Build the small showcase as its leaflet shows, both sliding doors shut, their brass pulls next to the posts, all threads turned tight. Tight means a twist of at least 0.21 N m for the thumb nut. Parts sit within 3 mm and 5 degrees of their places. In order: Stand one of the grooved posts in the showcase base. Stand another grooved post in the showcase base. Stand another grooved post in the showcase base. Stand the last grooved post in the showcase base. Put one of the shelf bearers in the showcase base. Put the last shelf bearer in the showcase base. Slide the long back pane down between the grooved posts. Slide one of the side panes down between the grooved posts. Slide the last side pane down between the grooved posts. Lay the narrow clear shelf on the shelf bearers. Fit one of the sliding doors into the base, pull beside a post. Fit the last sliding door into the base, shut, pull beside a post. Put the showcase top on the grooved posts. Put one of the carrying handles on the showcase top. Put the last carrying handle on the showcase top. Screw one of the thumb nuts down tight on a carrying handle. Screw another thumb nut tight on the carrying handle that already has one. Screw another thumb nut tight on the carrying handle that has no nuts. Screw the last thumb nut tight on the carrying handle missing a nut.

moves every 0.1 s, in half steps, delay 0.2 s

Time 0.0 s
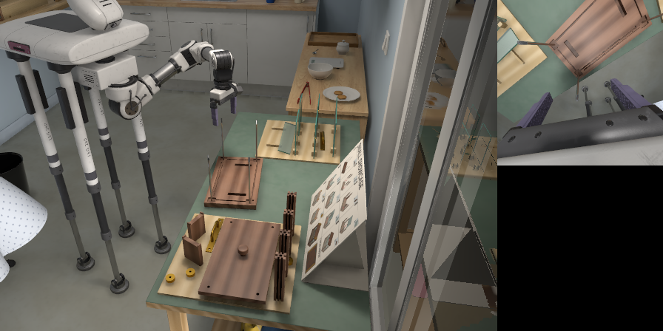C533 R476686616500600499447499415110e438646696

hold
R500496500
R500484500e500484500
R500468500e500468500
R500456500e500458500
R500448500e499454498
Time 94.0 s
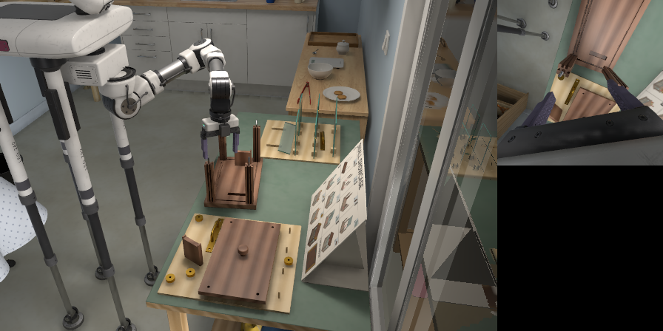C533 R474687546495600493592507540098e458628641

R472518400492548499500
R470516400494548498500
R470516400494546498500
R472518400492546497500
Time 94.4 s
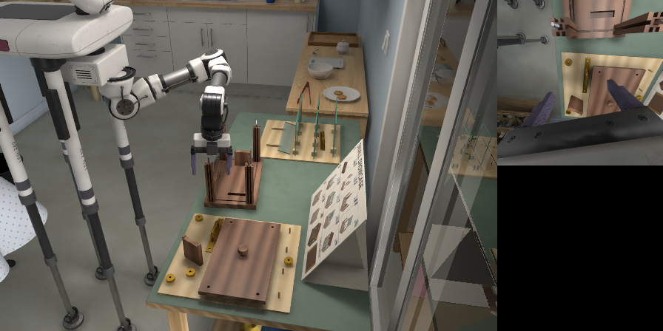C533 R467691524493599490600508504098e469632623

R472518400492546497500
R470518400492546497500
R470524402492546497500
R473538410492542497500
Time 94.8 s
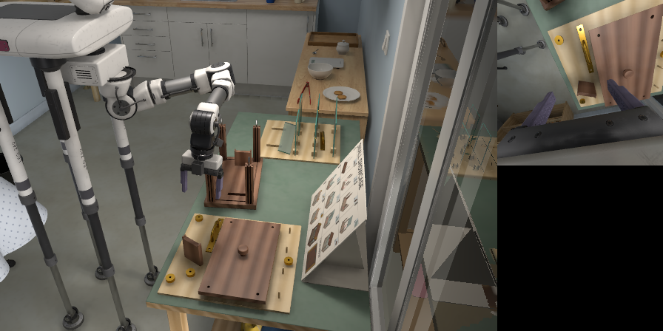C533 R461695502491599489595505469098e475637601

R478554421492536499500
R486564445494526498500
R492568471496514498500
R497552488
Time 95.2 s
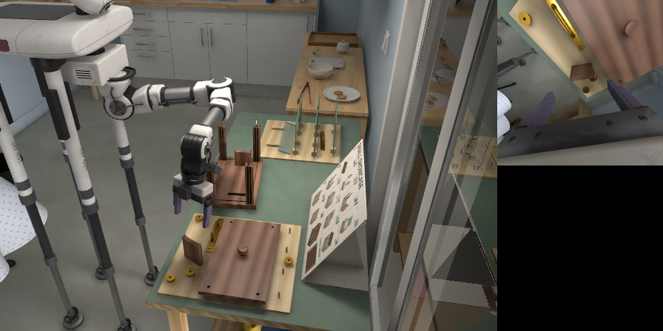C533 R455704483489598486581501442098e476644582

R500534498
R502518500500500500500
hold
hold
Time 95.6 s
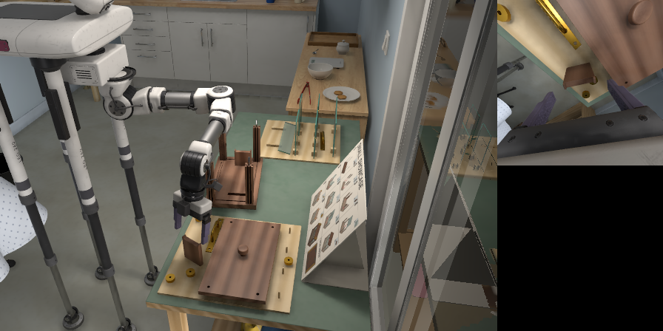C533 R454715481489598486579500438098e476650578

hold
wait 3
R500512502
R500526502
R500536500
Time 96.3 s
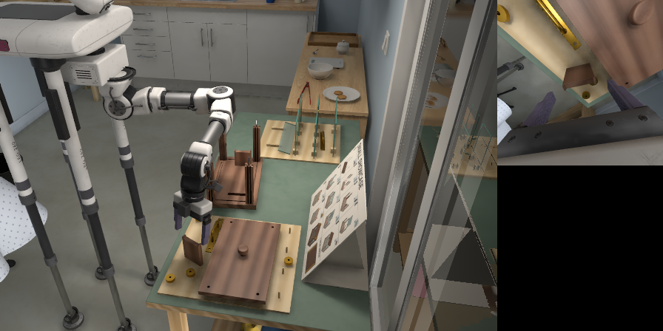C533 R454715480489598486579500438098e476650578

R500540500
R498534500
R500524500
R500512500
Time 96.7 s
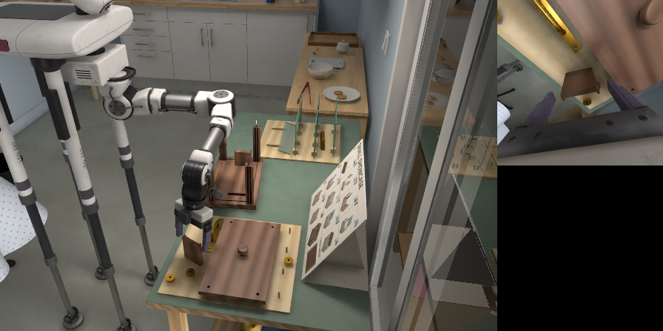C533 R454723481489598486579500438098e476654578

R500504500
hold
R500500500500498500460
R500500500500498500460
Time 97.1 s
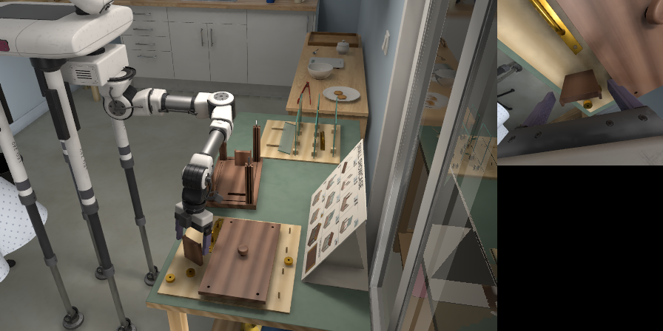C533 R454725481489598486579500438098e476655578

R500500500500500500460
hold
hold
R500500500500500500460
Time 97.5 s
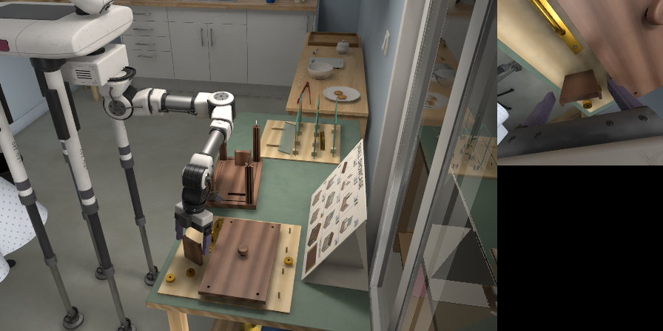C533 R454725481489598486579500439091e476655578

R500500500500500500460
R500500500500500500490
R500500500500500500490
R500500500500500500490
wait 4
R500482502
R502462504
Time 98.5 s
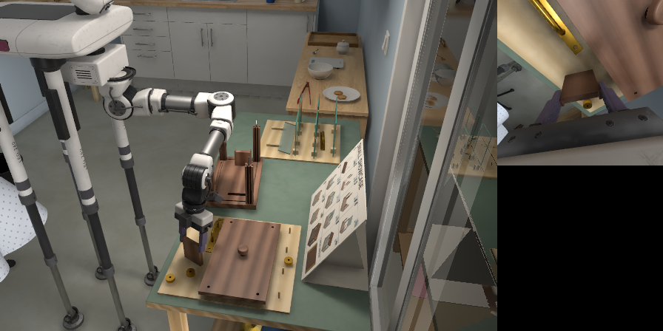C533 R454725481489598486579500439067e476655578

R507436513500498500500
R510420529500494500500
R520422551500490500500e502462554
R530434572500486500500e502472576
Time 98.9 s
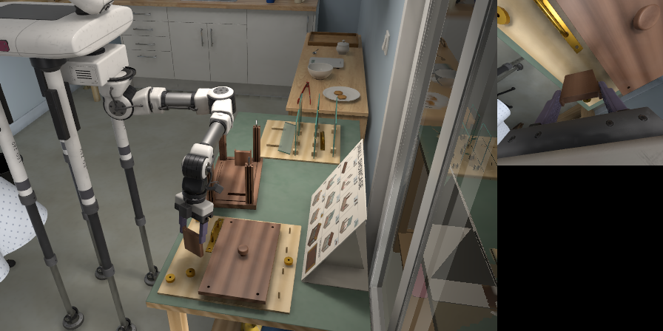C533 R455715483489598485580500440067e476651580

R535442584502484500500
R535448588502482500500
R535452590502482500500
R537452589500482500500
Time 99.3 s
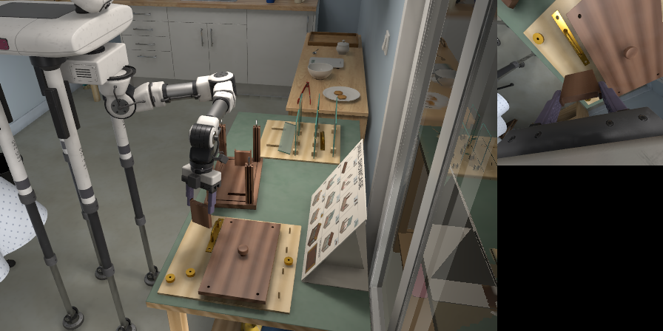C533 R462700499491598485586500449067e476643596

R537452587500482500500
R537452589502482500500
R535452590502482500500
R537452589500482500500
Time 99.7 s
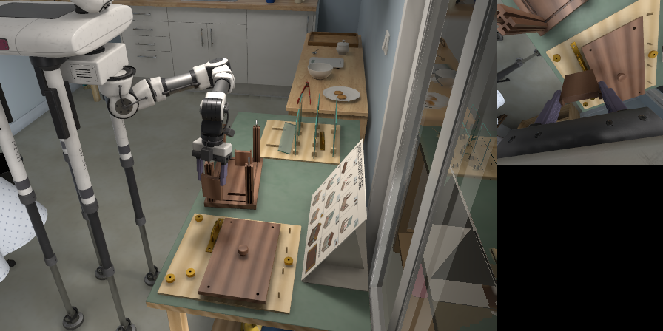C533 R470690518494598483592499461067e472638616

R537452589500484502500
R537452589500484502500
R537456587500482500500
R535466588500482500500
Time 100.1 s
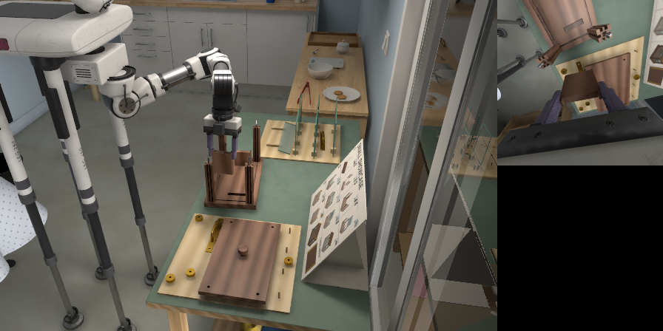C533 R478679538495598482597500474067e464634634

R532494576500484500500
R527524560500488500500
R517550537502492500500
R507564517
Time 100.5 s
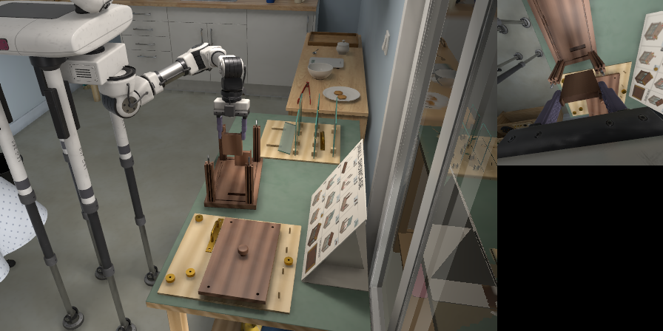C533 R485674554498598481599500485067e455634648

R503570508
R500570502
R500570500
R500570500
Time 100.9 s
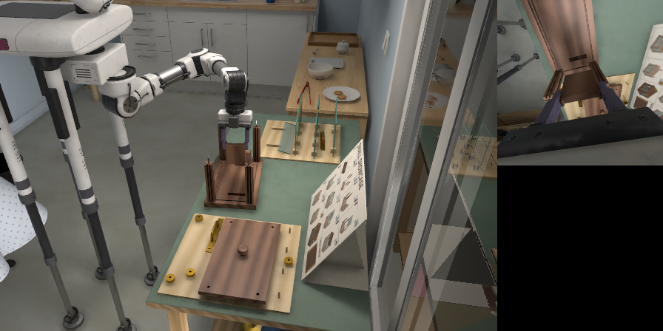C533 R487689560498598482599500489067e452640652

R500570500
R500568500
R500568500e500540502
R498564500
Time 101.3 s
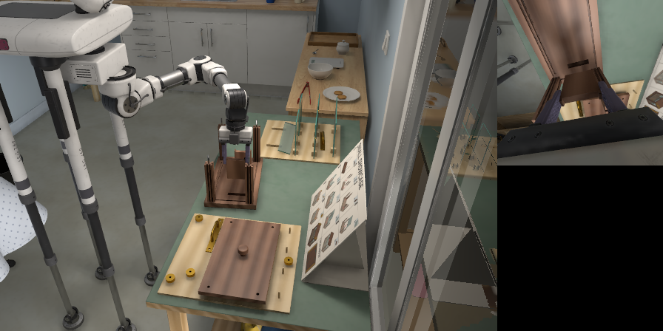C533 R487704559498598482599500489067e452648653

R498552500
R500534500
R500516500
hold
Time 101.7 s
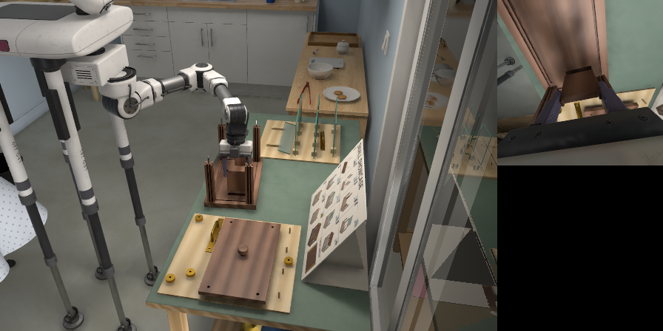C533 R487717559498598482599500488067e453655653

R500500500
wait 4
R500502502
hold
R500504500498498498500
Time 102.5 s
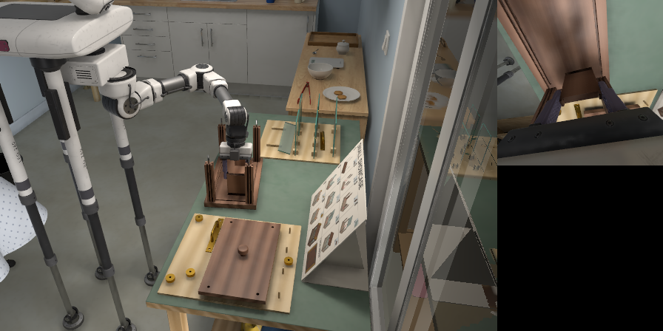C533 R487718559498598482599500488067e453656653

R498504500
R498504500
R500504500
R500504500
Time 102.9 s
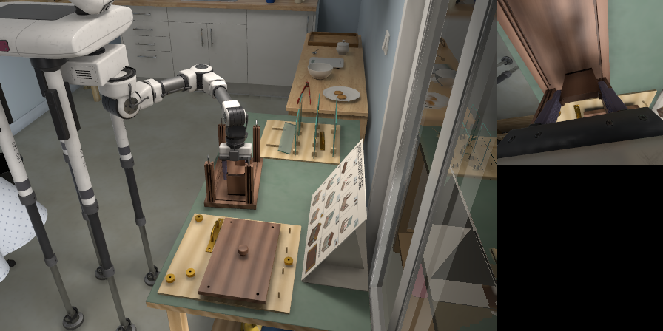C533 R487719560499598481599499489067e452657654

R498504500500500498500
R498504500
R500506500
R500508500
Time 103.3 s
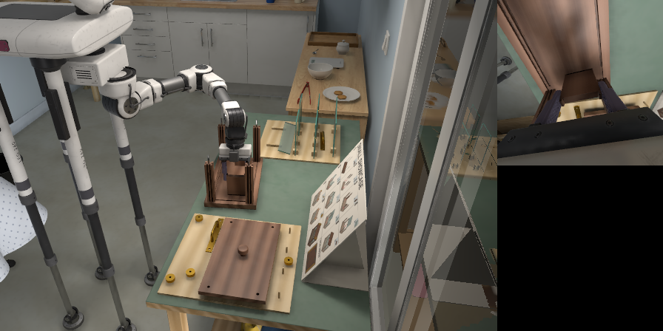C533 R486720560500598481599498489067e452657654

R500508500
hold
R500502500
hold
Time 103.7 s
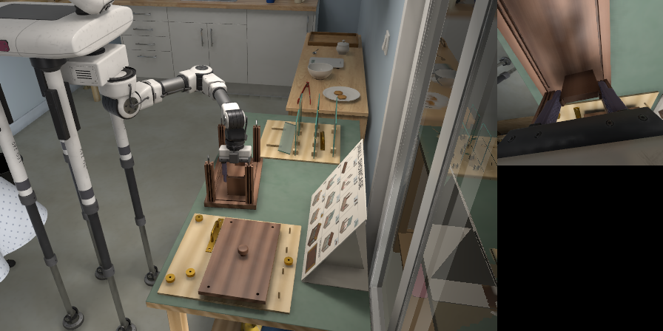C533 R486722560500598481599498489067e452658654

hold
R500504500500500502500
R500510498
R502512498500500504500
R502512498
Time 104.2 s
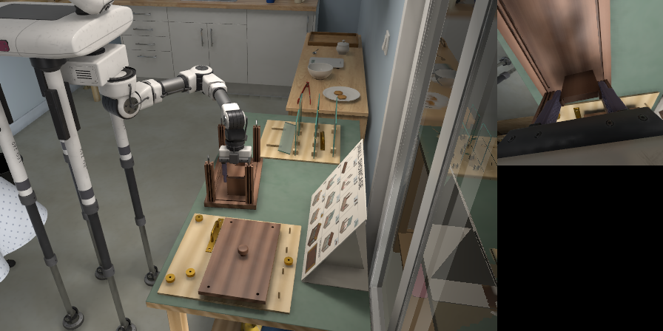C533 R486722560500598481599498489067e452658654

hold
R500502500
hold
hold
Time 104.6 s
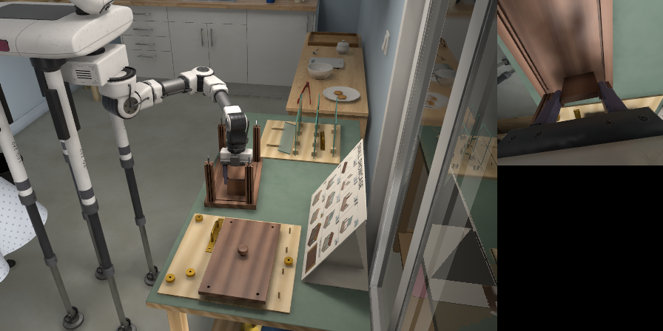C533 R487725559498598482599500489067e452659653

R500502500500500502515
hold
hold
hold
hold
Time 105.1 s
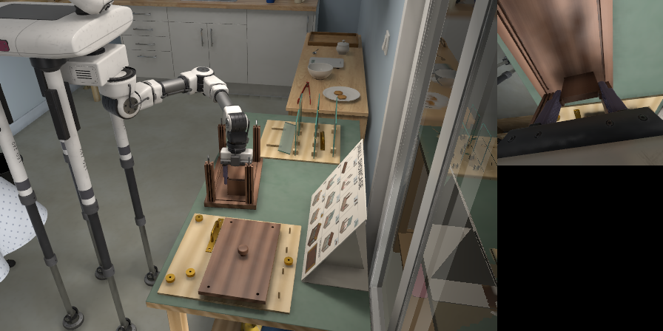C533 R487724559497598482599501489067e453660653

hold
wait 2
R500484500
R500466500
R500444500
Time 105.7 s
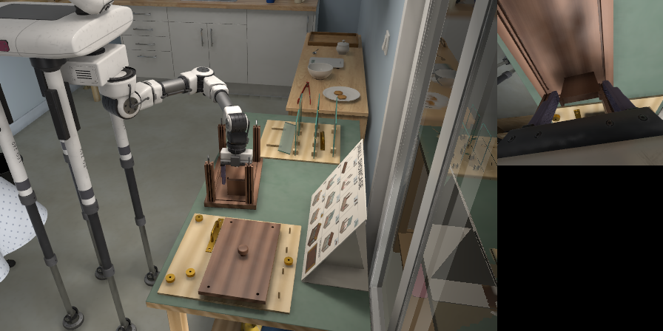C533 R487725559497598482599501489082e453660653

R500424498
R500410500
R500406500
R500404500
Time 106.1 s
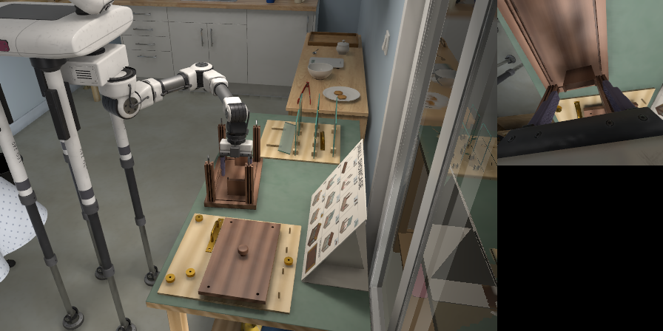C533 R487713559497598482599501489082e453654653

R500406500500500500500e498460498
R500416500e500464494
R500432500e500470494
R500452498
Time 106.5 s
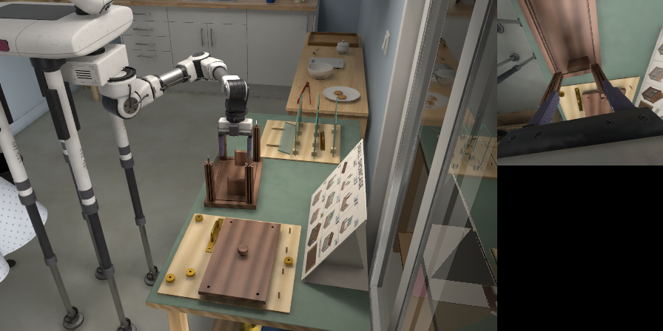C533 R487692559498598482599501489082e452643653

R502468498
R500484500
R500496500
hold
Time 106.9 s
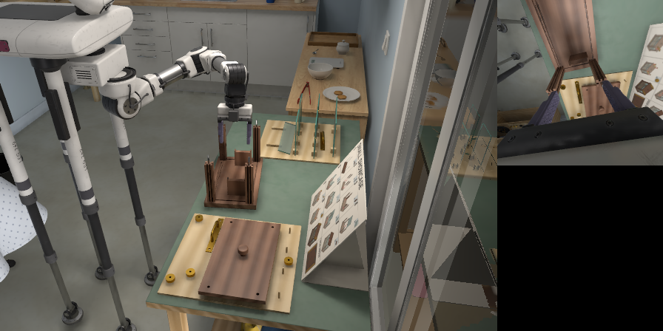C533 R487681559497598482599501490082e452638652

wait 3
B501502500
B502506500
B503511500
B503515500
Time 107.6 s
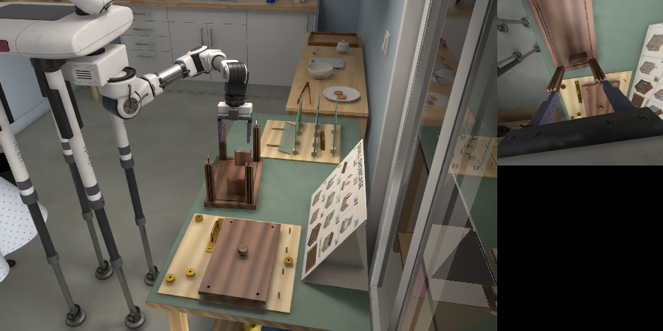C533 R487680559497598482599501490082e452638652

B504519500
B506523500
B507527500
B508530500
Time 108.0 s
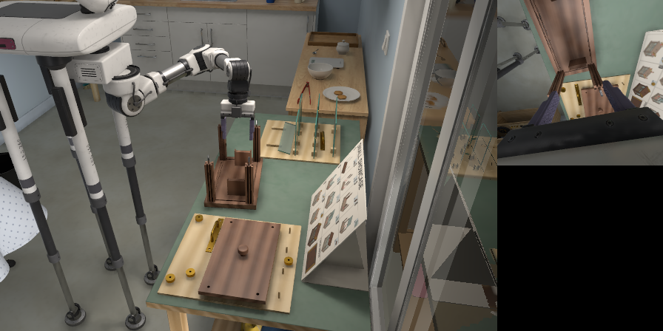C533 R490680565497598482599501490082e455638657

B509533500
B509536500
B509538499
B510540499
